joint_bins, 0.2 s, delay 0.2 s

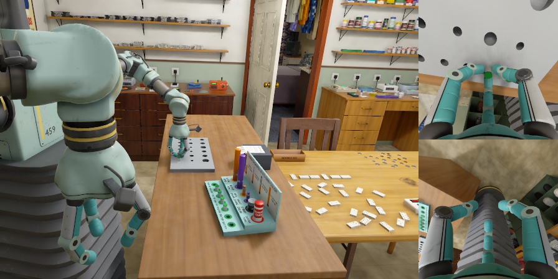R joints 134 61 -123 120 -103 104 1, 391 -321 303, 1 0 -100, -95 -32 -1, 43, tips 0 -29 147, 26 15 147, -25 15 146. L joints 77 96 -109 110 -120 70 -35, 268 542 32, 0 0 -100, 84 -54 0, 16, tips 0 17 146, 14 -8 146, -13 -7 146. Torso joints 477. Base. Camera 579 -617 592, -14 92 -37, 98 17 4

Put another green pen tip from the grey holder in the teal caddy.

128 128 128 128 128 128 128 77 128 128 128 128 128 128 128 128 128 128 128 128 128 128 128 128 0 128 127 127 127 129 127 130 129 127 128 128 128 128
